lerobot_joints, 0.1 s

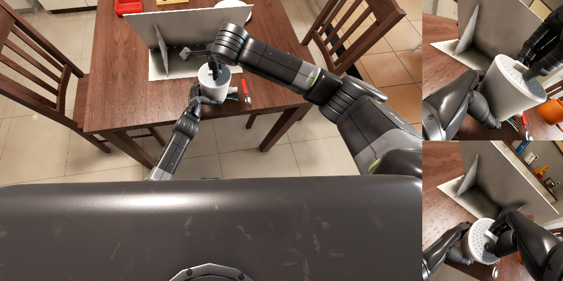R joints 56 21 -68 98 28 -81 58, 504 -22 152, 0 0 -100, 99 15 0, 24, tips 15 27 125, 21 65 126, 4 65 126, -12 65 122, -27 67 109. L joints 2 -3 -23 83 -28 -14 104, 505 -20 45, 52 -77 -36, -83 -56 0, 96, tips 2 8 121, 22 -104 123, 5 -103 124, -13 -120 113, -28 -116 93. Torso joints 349. Base. Camera 51 -2 655, 37 -1 -93, -3 -100 0
{"right_j1.pos": 56.2, "right_j2.pos": 21.0, "right_j3.pos": -68.3, "right_j4.pos": 98.0, "right_j5.pos": 27.8, "right_j6.pos": -81.3, "right_j7.pos": 58.2, "right_grip.pos": 25, "right_thumb_x.pos": 15.0, "right_thumb_y.pos": 26.6, "right_thumb_z.pos": 124.9, "right_index_x.pos": 20.9, "right_index_y.pos": 65.5, "right_index_z.pos": 125.6, "right_middle_x.pos": 4.1, "right_middle_y.pos": 65.0, "right_middle_z.pos": 125.6, "right_ring_x.pos": -12.4, "right_ring_y.pos": 65.0, "right_ring_z.pos": 121.7, "right_little_x.pos": -27.5, "right_little_y.pos": 67.5, "right_little_z.pos": 109.4, "left_j1.pos": 2.0, "left_j2.pos": -3.2, "left_j3.pos": -23.1, "left_j4.pos": 83.1, "left_j5.pos": -27.9, "left_j6.pos": -13.9, "left_j7.pos": 103.8, "left_grip.pos": 100, "left_thumb_x.pos": 1.9, "left_thumb_y.pos": 7.9, "left_thumb_z.pos": 121.4, "left_index_x.pos": 22.1, "left_index_y.pos": -104.5, "left_index_z.pos": 122.7, "left_middle_x.pos": 4.7, "left_middle_y.pos": -102.9, "left_middle_z.pos": 124.4, "left_ring_x.pos": -12.6, "left_ring_y.pos": -120.3, "left_ring_z.pos": 113.4, "left_little_x.pos": -28.3, "left_little_y.pos": -116.3, "left_little_z.pos": 93.0, "t1.pos": 349.2, "forward.pos": 0.0, "left.pos": 0.0, "turn_left.pos": 0.0}

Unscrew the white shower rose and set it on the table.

{"right_j1.pos": 56.1, "right_j2.pos": 21.5, "right_j3.pos": -68.3, "right_j4.pos": 98.1, "right_j5.pos": 28.2, "right_j6.pos": -80.4, "right_j7.pos": 57.3, "right_grip.pos": 16, "right_thumb_x.pos": 14.7, "right_thumb_y.pos": 32.5, "right_thumb_z.pos": 124.9, "right_index_x.pos": 20.9, "right_index_y.pos": 64.5, "right_index_z.pos": 125.6, "right_middle_x.pos": 4.1, "right_middle_y.pos": 65.0, "right_middle_z.pos": 124.6, "right_ring_x.pos": -12.4, "right_ring_y.pos": 60.0, "right_ring_z.pos": 121.7, "right_little_x.pos": -27.5, "right_little_y.pos": 62.4, "right_little_z.pos": 109.4, "left_j1.pos": 1.9, "left_j2.pos": -3.6, "left_j3.pos": -22.9, "left_j4.pos": 82.8, "left_j5.pos": -28.3, "left_j6.pos": -13.7, "left_j7.pos": 103.7, "left_grip.pos": 85, "left_thumb_x.pos": 5.9, "left_thumb_y.pos": -26.2, "left_thumb_z.pos": 123.3, "left_index_x.pos": 20.7, "left_index_y.pos": -83.2, "left_index_z.pos": 125.5, "left_middle_x.pos": 4.0, "left_middle_y.pos": -88.3, "left_middle_z.pos": 125.0, "left_ring_x.pos": -12.7, "left_ring_y.pos": -120.2, "left_ring_z.pos": 113.5, "left_little_x.pos": -28.2, "left_little_y.pos": -116.7, "left_little_z.pos": 92.6, "t1.pos": 349.0, "forward.pos": 0.0, "left.pos": 0.0, "turn_left.pos": 0.0}
